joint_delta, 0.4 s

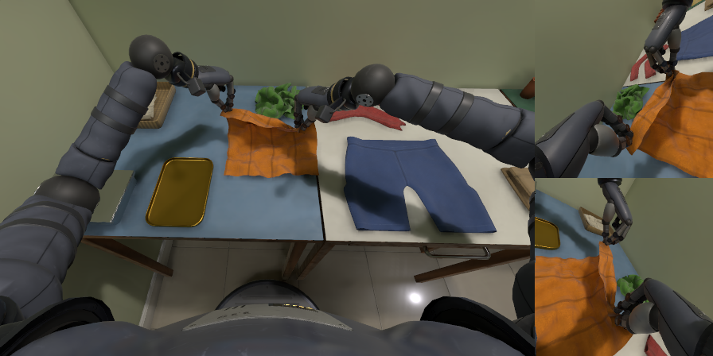R joints 76 46 -81 107 64 -49 24, 569 -94 93, 11 10 -99, 74 66 15, 0, tips 14 37 126, 24 51 126, 5 51 127, -10 43 56, -22 42 51. L joints 51 29 -35 96 59 -75 -5, 611 110 118, 10 -11 -99, -69 71 -15, 0, tips 15 -40 125, 23 -48 125, 6 -50 126, -11 -43 56, -22 -42 51. Torso joints 618. Base. Head 0 57. Camera 120 0 516, 54 0 -84, 0 -100 0

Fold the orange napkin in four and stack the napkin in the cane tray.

R497460492417534504444501t502521493i498492497m500489495r499500500l500500500 L526465479398492517453500t501488496i499504499m499506497r500500500l501500501 B500500500
